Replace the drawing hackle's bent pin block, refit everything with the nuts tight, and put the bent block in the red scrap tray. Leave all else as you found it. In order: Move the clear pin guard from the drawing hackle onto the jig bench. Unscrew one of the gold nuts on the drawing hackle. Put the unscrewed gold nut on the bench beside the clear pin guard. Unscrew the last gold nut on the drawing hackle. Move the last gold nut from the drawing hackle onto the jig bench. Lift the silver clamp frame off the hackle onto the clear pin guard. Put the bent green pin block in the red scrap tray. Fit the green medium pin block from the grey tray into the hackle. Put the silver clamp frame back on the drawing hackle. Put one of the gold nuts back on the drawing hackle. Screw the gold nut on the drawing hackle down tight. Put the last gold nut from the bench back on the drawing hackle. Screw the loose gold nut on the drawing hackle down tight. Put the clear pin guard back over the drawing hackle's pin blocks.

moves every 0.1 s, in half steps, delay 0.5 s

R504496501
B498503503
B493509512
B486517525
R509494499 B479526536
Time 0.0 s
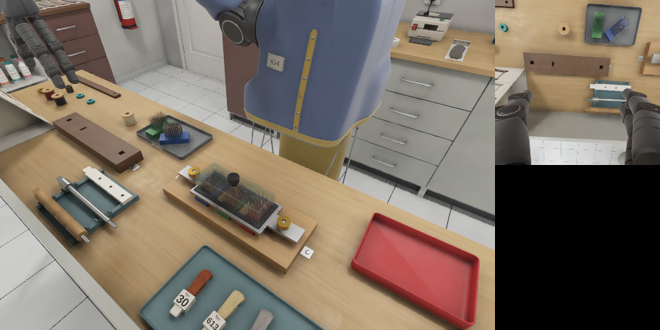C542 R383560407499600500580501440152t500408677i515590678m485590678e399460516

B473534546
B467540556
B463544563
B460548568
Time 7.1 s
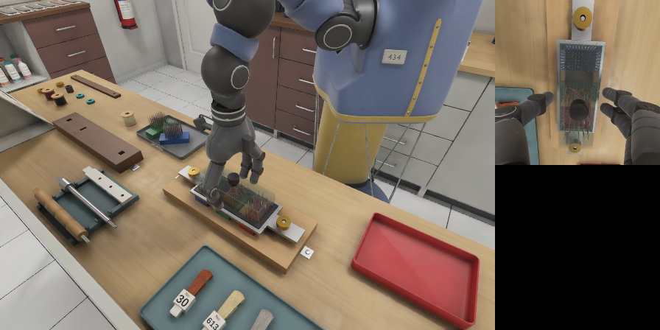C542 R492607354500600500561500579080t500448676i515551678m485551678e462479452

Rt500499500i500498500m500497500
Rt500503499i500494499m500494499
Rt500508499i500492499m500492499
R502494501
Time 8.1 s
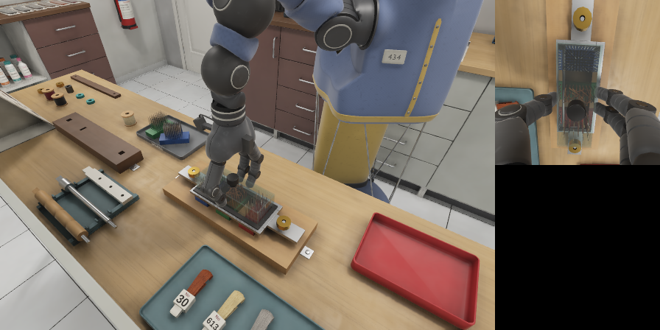C542 R492606354500600500561500579059t500457676i515538678m485539678e463478453

R554468569500510500500
R564496578503514499500
R567512581503516499500
R563522580503516499500
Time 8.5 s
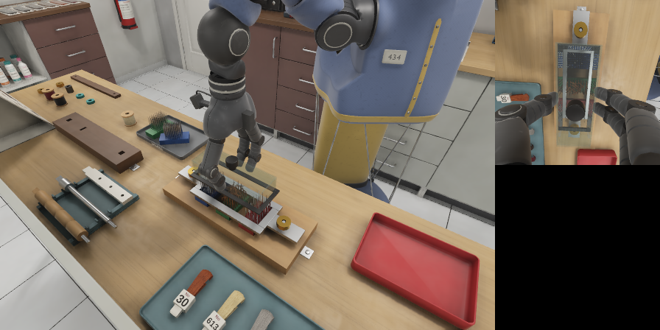C542 R494591356500600500561500579058t500456676i515537678m485537678e465472459

R554544569503516499500
R540568552503514499500
R525586529501508498500
R511592512500504500500
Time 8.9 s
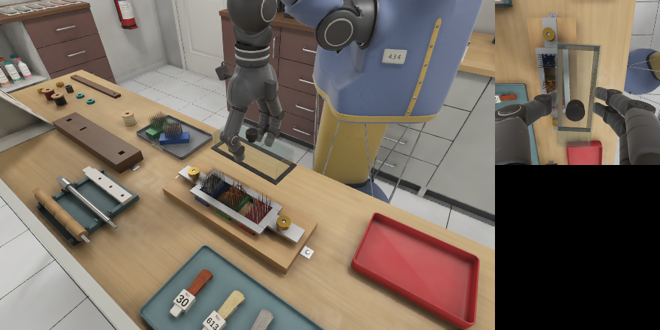C542 R506589373500600499568500573058t500456676i515537678m485537678e462473470

R505576506i500493499m500492499
R503552503
R501532503
R501520503
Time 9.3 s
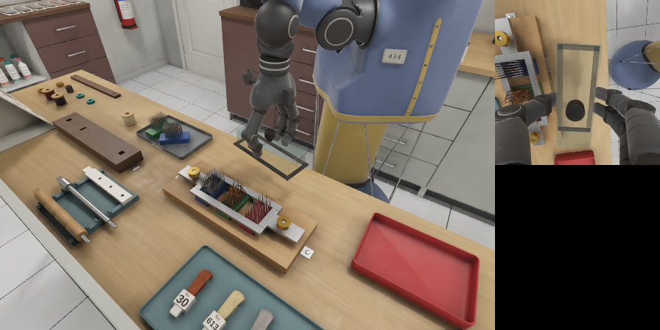C542 R515603384500600500575500566058t500456676i515537678m485537678e457480469

hold
hold
hold
hold
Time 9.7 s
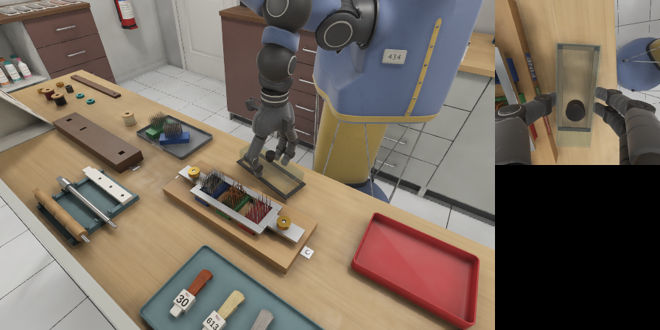C542 R515617384500600500576500565058t500456676i515537678m485537678e455485463

R502500501t500508499i500494499m500494499
Rt500503500i500498500m500498500
Rt500499500i500501500m500501500
R501494503t500498500i500502500m500502500
R501482503t500497500i500503500m500503500
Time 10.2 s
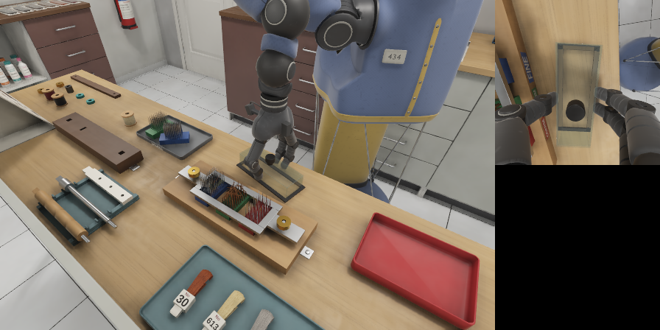C542 R515618384500600500576500566058t500456676i515537678m485537678e455486462

R504468501t500496500i500504500m500504500
R504442501t500493500i500509500m500509500
R500420500500502500500t500497500
R490408499500508500500
R472410496500514500500
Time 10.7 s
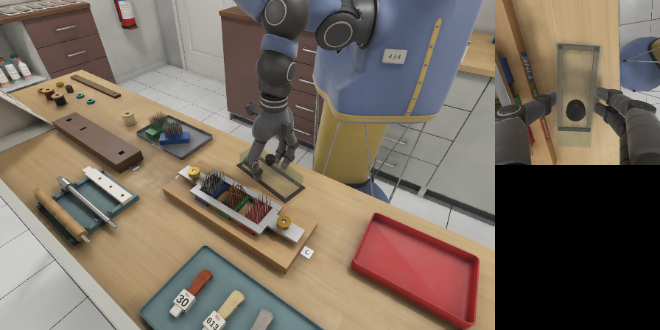C542 R515618384500600500576500566062t500455676i515539678m485539678e455486463

R441440488502522501500
R413474484502528501500e496502528
R400498479502532501500e501494523
R397504481501536503500e497502516
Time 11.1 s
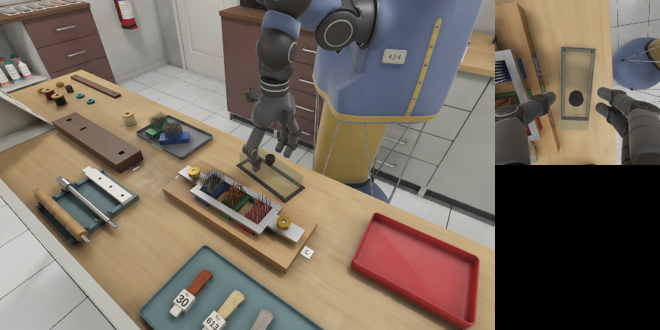C542 R514604384500600499576500564075t500449676i515547678m485547678e457480471

R399504481499536502500e489516509
R399506481499536502500e484522505
R400508484501532503500e486522498
R409512484501528504500e499502491
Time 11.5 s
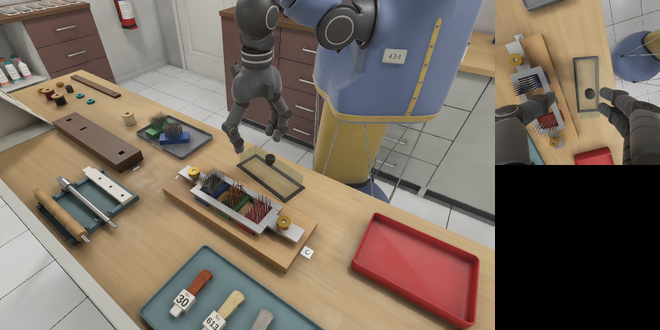C542 R497594380501600500588499547076t500450676i515548678m485548678e457478479

R436518489499520504500e512484487
R466520494499512504500e508490488
R487514500
hold
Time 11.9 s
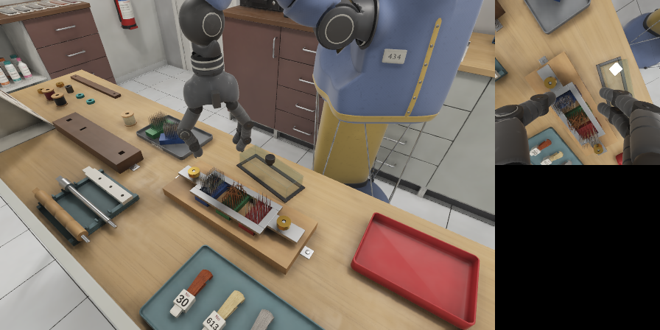C542 R477595376502600500597498525076t500450676i515548678m485548678e455482480

hold
R502498501
R502498501500506500500t500504500i500496500m500496500
R501498503500538500500t500512500i500488500m500488500
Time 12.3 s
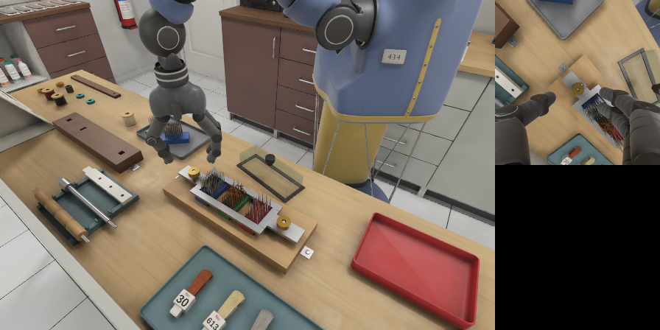C542 R465599373501600500599499512076t500450676i515548678m485548678e456480479

R502496507500572500500t500512500i500488500
R503498509502588501500t500512500i500488500m500488500
R504500508502590501500t500512500i500488500m500487500
R506502506502590501500t500512500i500487500m500487500
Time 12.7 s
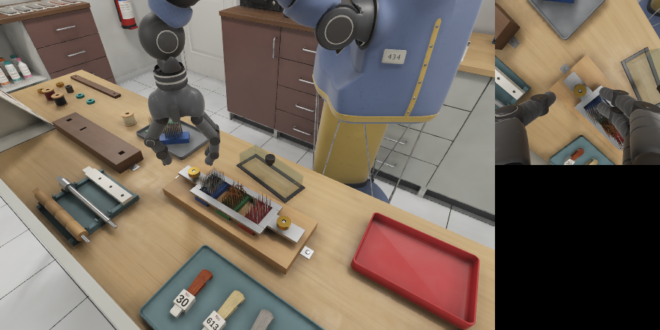C542 R465600374500600500599500512076t500450676i515548678m485548678e456480479

R507504504500592500500t500512500i500487500m500487500
R507506504499592502500t500512500i500487499m500487499
R507510504502590501500t500505500i500497499m500496499
R507514504502590501500t500510496i500492497m500491497
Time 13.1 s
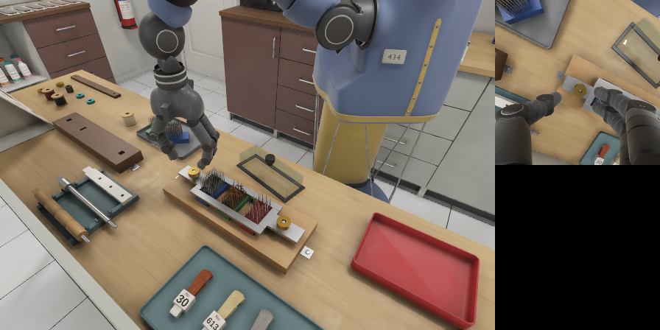C542 R465600375500600500591500459050t500463676i515535678m485536678e452486480

R506518502500590500500t500503500i500497500m500497500e485532495
R506518502500588500500t500503501m500497501e500502494
R508516502500584500500i500499501m500499501e505492491
R506516502500554500500t500508497i500494498m500493498e494514494
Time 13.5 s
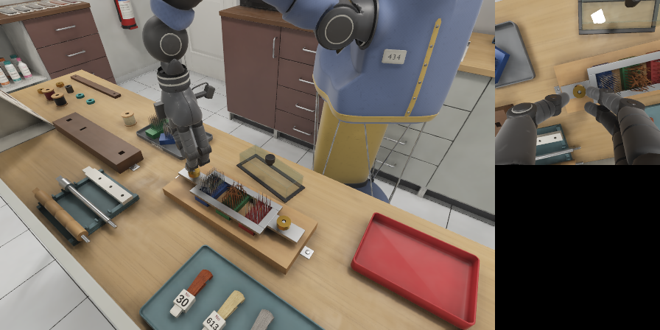C542 R466601375500600500544500410020t500478676i515520678m485520678e449492480

R503520503500516500500t500522489i500483493m500482492e482536497
R499520504500468500500t500526487i500480492m500480492
R498514506500428500500t500515493i500488496m500487496
R496508501500408500500t500508497i500499501m500498501
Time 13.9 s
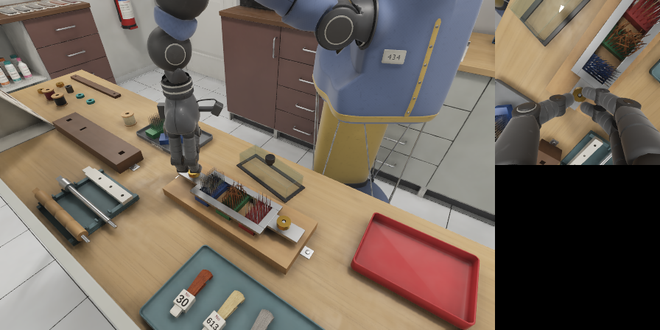C542 R467606375500600500471500404011t500483677i515517678m485516678e448493479

R496508499500404500500t500502499i500503502m500503502
R496508499498404499500t500497502i500508504m500507504
R494510498498404499500t500494503i500510505m500510505
R495510496500402500500t500494503i500510505
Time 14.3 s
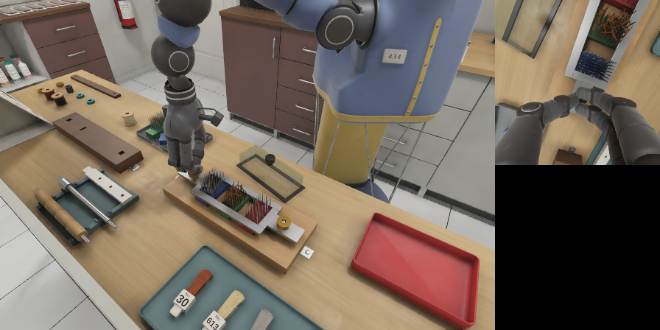C542 R467608376500600500479500402000t500493672i515503672m485503672e447495479

R497510497500400500500t500495503i500509505
R499510497499400497500
R499510497498402499500t500495503e513480491
R499512496498402499500m500509504
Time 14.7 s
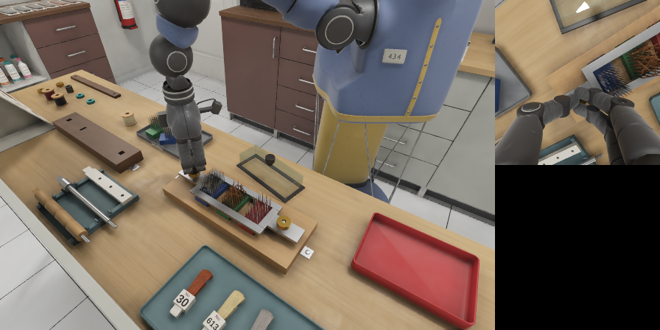C542 R466608375500600500548500412000t500491673i515504673m485503673e450490479

R502512494500400500500i500508504m500509504
R501512496500400500500t500496502
R503512497498400499500
R505512497498402499500m500507504
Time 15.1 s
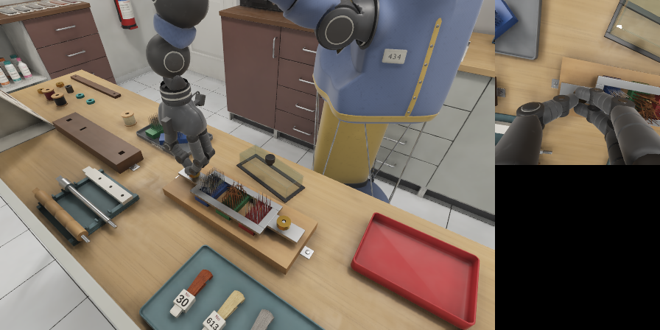C542 R465608374500600500594500467000t500490673i515505674m485505673e454484477

R505512497498402499500m500508504
R507512498498400499500i500507504e520478483
R506512500500398500500
R506512500500398500500t500498500i500509505m500509505
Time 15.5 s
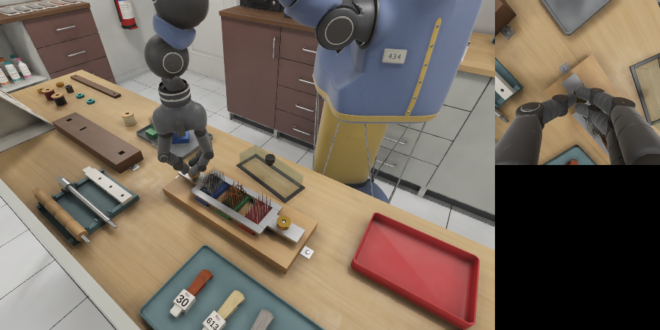C542 R465608373500600501592500539000t500486676i515507674m485506674e458477474

R508512502498398499500i500510505m500511505
R505512506498432499500i500510506m500512506
R502514507500474500500i500511506m500513506
R501514504i500512506m500514506
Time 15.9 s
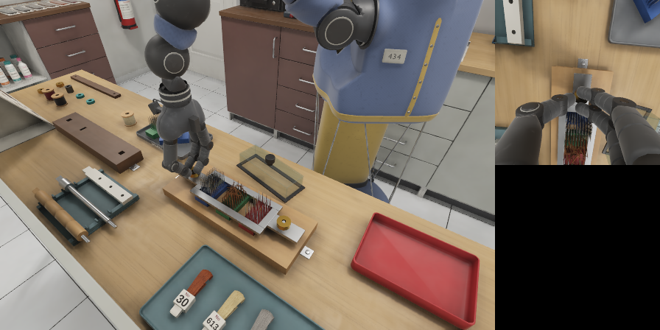C542 R466608372500600500542500591000t500485676i515508674m485507674e465470470

Ri500513506m500515506
R501498503500500500500i500514507m500517507
Ri500515507m500518507
Ri500513505m500514505
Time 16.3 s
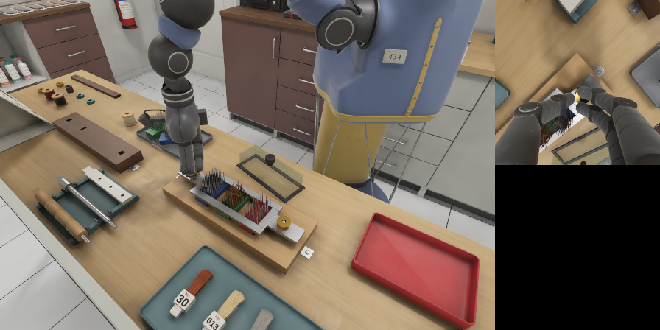C542 R467607372499600500486500599003t500483676i515510675m485508675e468466469

hold
Ri500510503
R502510507500490500500m500508502
R503518509500454500500i500508502
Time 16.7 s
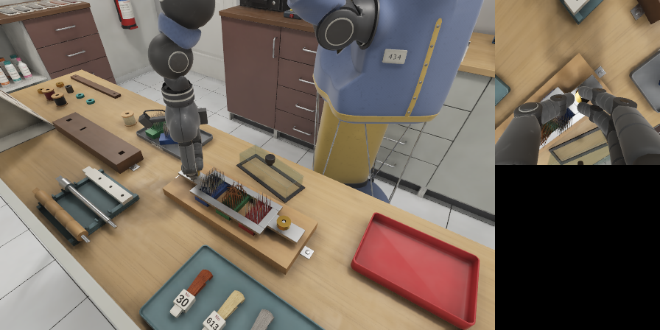C542 R467606371499600500486500599009t500483676i515515679m485516679e469465469

R504526514498418499500i500507502m500507502
R504526514499402497500
R503524511499398497500i500508503m500508503
R503524509499398497500m500510504
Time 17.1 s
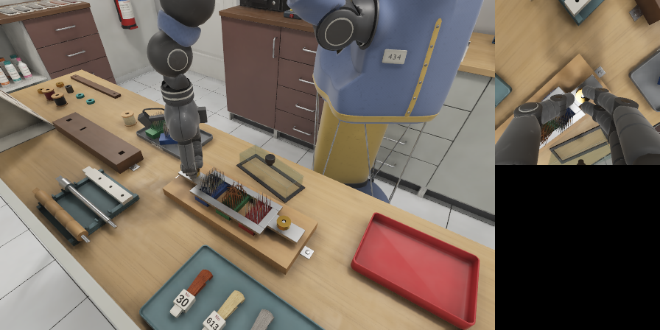C542 R467606371499600500479499598012t500483676i515517679m485518679e469465469

R503524509499398497500i500509504e520486481
R503522509499398497500m500511505e521486479
R501522511499398497500i500510505
R501522511501404498500
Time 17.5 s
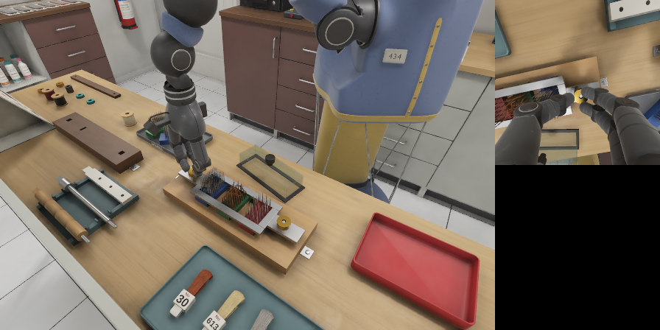C542 R468607373499600500426499567009t500483676i515515677m485514677e474460467

R501522509501438498500i500510506m500512506
R503522505501474496500m500513506
Ri500511506m500513506
hold
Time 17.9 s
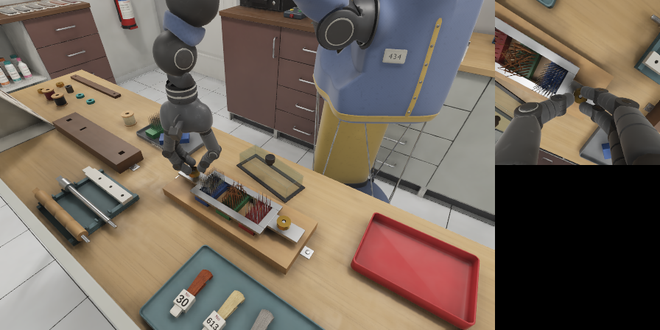C542 R468607374499600499400499498008t500483676i515514677m485513677e482454464

R503522505m500514505
R503512505m500514506e473522506
R503502505501504498500i500512505m500515505e461530519
R499500502501538498500m500514505e456534520
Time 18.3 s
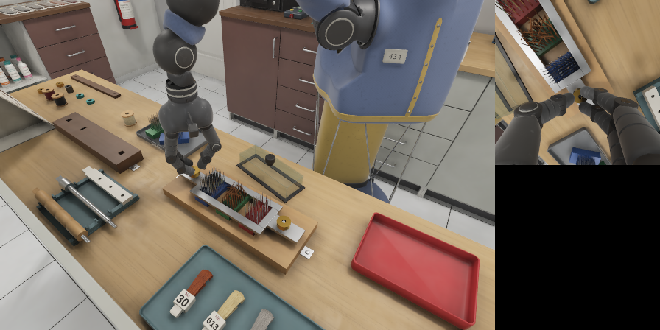C542 R468607375499600499404499470007t500483676i515514678m485513677e484452463

R501500498501576498500
R503500499501594498500m500500499
R503500499501598498500i500508502m500490496
R501500498502600501500i500499499m500489496
R501496496502600501500i500492496m500492497
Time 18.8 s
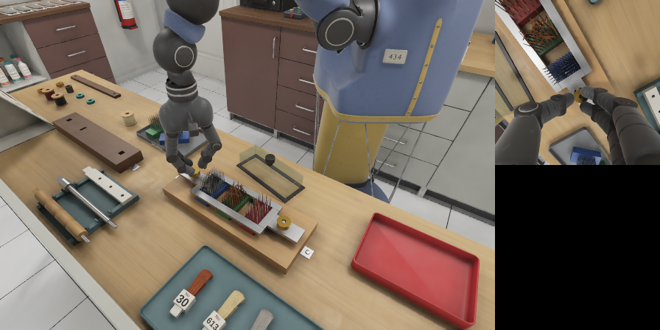C542 R468606375499600499403499476012t500483676i515517680m485518680e479455467

R499496496500598500500i500491496
R499498497500598500500
R498498499500600500500i500496499m500497499
R498498499500600500500i500496499m500496499
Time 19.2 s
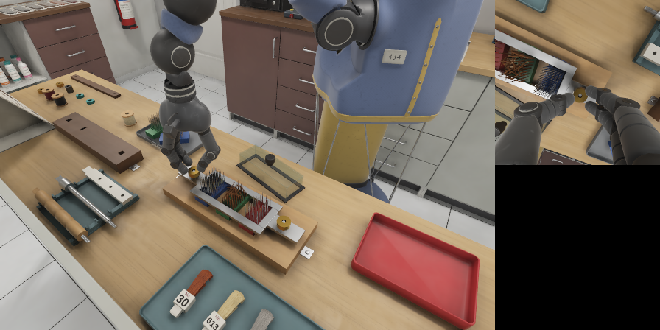C542 R468606374500600500410501545017t500483676i515525682m485521680e472462470

R497498501502600501500i500496499e474532502
R499498502502598501500i500496499m500494498
R499500502499598502500
R497500503499600502500i500500499m500494498
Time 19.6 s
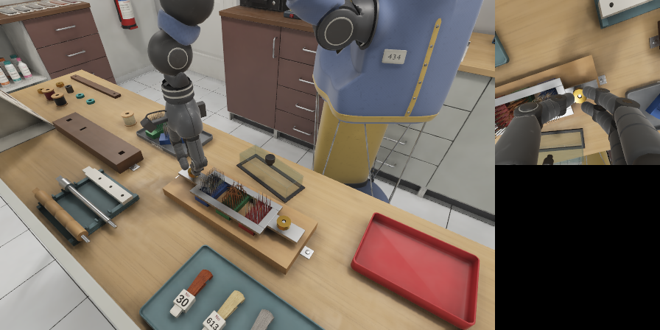C542 R467606373500600500465500594012t500483676i515518679m485518679e465469473

R496498505500600500500i500501500m500493497
R496498505500600500500m500492497
R499498504502594501500i500501501e480528502
R499498504502588501500m500490496e495508496
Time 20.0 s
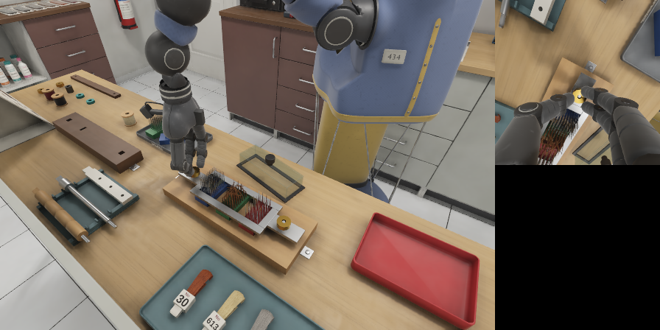C542 R466606373500600500548500588010t500483676i515513678m485518679e460475475

R499498504501586503500m500489496
R500498506499590502500i500501500
R500498508500594500500i500501500m500488495e482528509
R500498508502596501500m500488495
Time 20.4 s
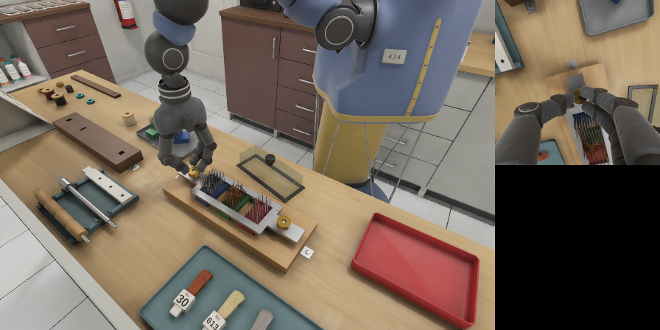C542 R465606374500600500595500532011t500483676i515514678m485519679e455482477

R502498507501596503500m500486495
R504498508501594503500
R505498510502594501500m500485494
R506498508502596501500
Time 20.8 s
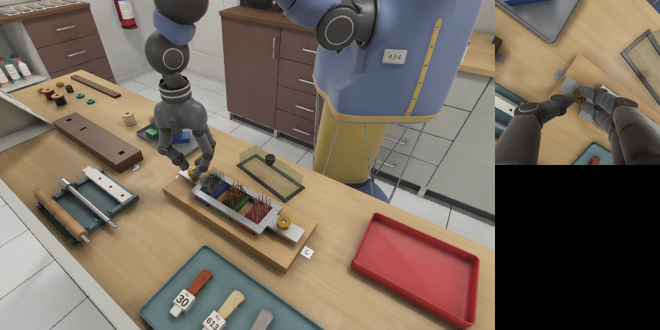C542 R465606375500600500597500474011t500483676i515514678m485519679e453486479

R506498508502596501500m500484494
R508498507502596501500m500484494
R509498505502594501500m500483493
R511498505503594499500m500483493
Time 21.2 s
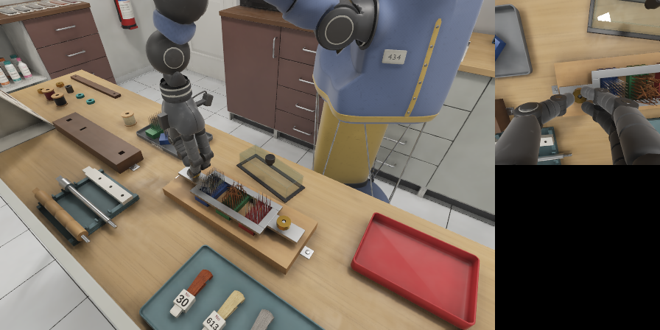C542 R466606375500600500555500417011t500483676i515515678m485519679e449492480

R511500505503586499500m500483493
R510514503502550501500e483536493
R509524505500508500500i500500501m500483493
R506524506501458498500
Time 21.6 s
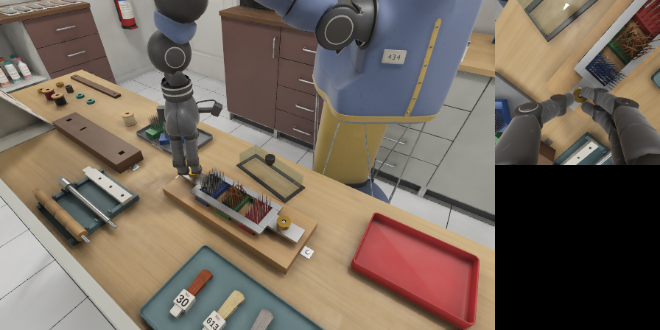C542 R466606375500600499476499403010t500483676i515515678m485517679e446497481

R505522510503422497500
R505522510505406497500i500502503
R505522510504404499500i500503504
R503522509504404499500
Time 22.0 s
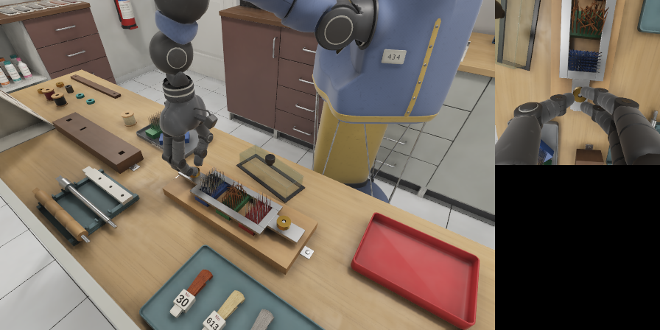C542 R466607375499600499440499420009t500483676i515514676m485515678e444502481

R503522511504404499500i500504505
R501522511506404500500t500501500i500506505m500487495
R501522511506402502500i500507505m500488495
R499522510504402501500i500508506
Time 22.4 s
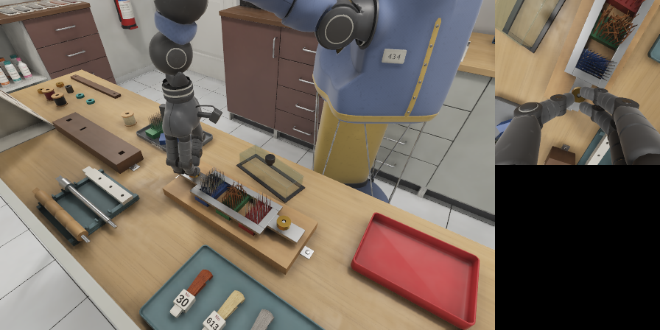C542 R466607375499600498491498400008t500483676i515513676m485514677e445499481

R497522510504400501500m500489496
R497522510503400503500i500509507
R496522507501400503500i500509507m500489496
R496522507501402503500i500510507e515476484
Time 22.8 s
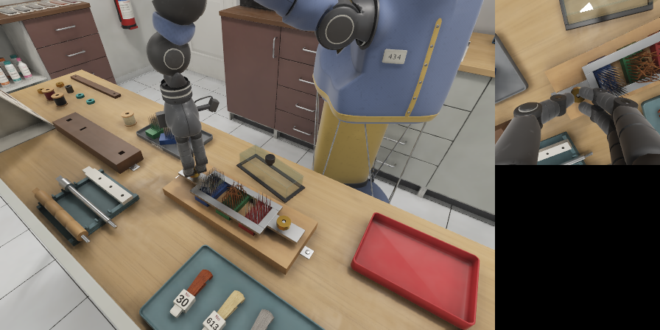C542 R466607374501600498558498419007t500483677i515512676m485513677e448495480

R496522505501402504500i500510507e518472483
R497524503499400504500i500511506m500489495
R497524503499400504500i500511507
R497524503497400503500i500512507m500490495
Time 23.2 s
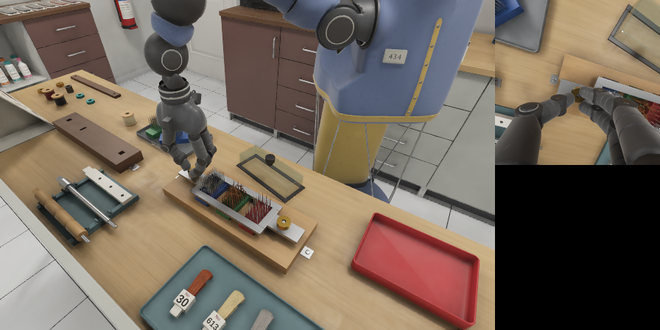C542 R466607373502600500599498488007t500484676i515512677m485514678e451489478

R497524501497400501500i500512507
R497524501497402501500i500513507
R499524502496400501500
R499524502496398501500i500514507
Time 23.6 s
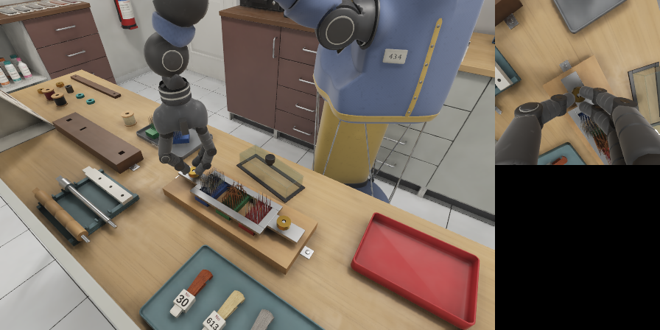C542 R466607373501600501587499550007t500484676i515513677m485514678e456481474

R500524500496396499500i500515507m500490495
R502522501496398499500i500516508e515482492
R502522501496400499500e515482492
R502522501497400497500i500517508e513488493
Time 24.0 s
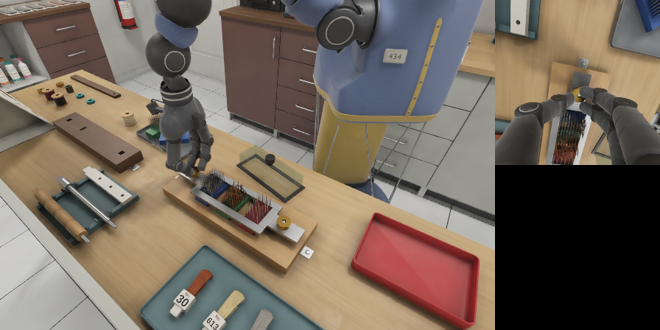C542 R467607373500600502531498595007t500484676i515513677m485514678e461474472

R504522501497400495500
R504522501499400496500i500518508m500491495
R506522502499400497500i500518508
R506522502499400496500i500519508
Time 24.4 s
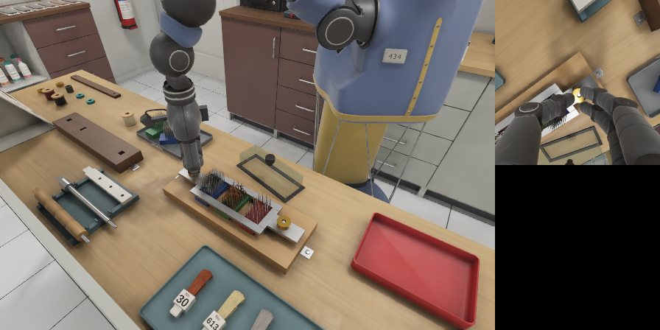C542 R467607374498600501450498586007t500484676i515512677m485514678e467467470

R505522504499400496500i500520508
R505522506501402496500m500491496
R507522504503428497500i500521508
R508522502
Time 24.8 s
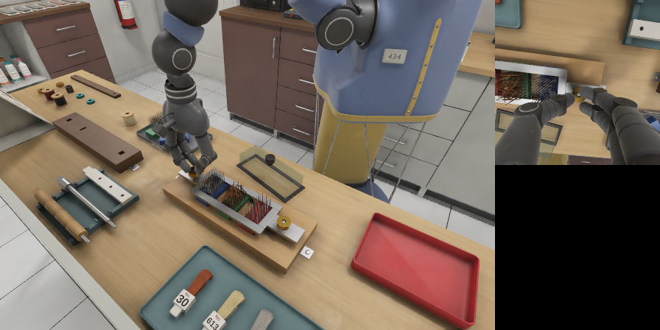C542 R467607374498600500405498530007t500484676i515513677m485515678e473461468

Ri500521508
R508522502503496497500i500521508
Ri500522508
hold
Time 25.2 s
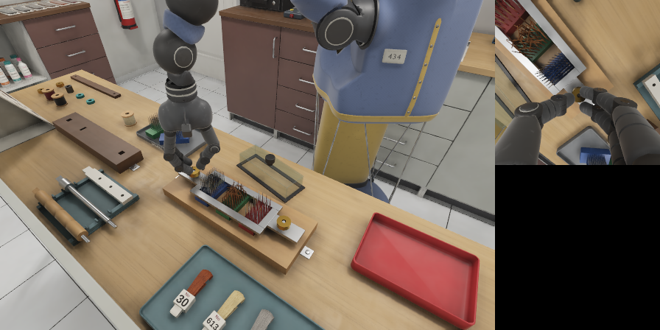C542 R467607375498600499406498467008t500484676i515513677m485515678e479456467

R508514502i500522508m500490497e479520494
R508502500504500495500i500523508e467528506
R506498500503528497500e462534509
R503500497503566499500m500496499
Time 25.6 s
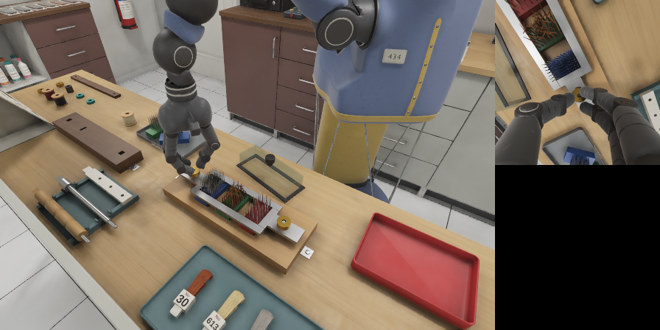C542 R467607375498600499407498464008t500484676i515514677m485515678e479456467

R501502496501588498500i500516504m500506502
R501500496501596498500i500492497m500508503
R503496499500598500500i500482494
R503496499502596501500i500483494
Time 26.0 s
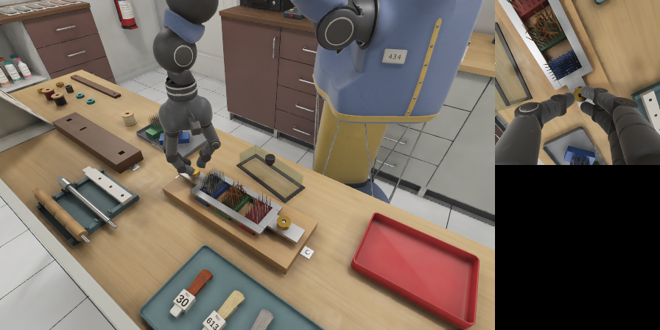C542 R468606375499600499404499472007t500484676i515519681m485508675e474459470

R501498498502596501500i500490496
R499498497500598500500m500501500
R498498499500598500500i500495498
R499498502500596500500
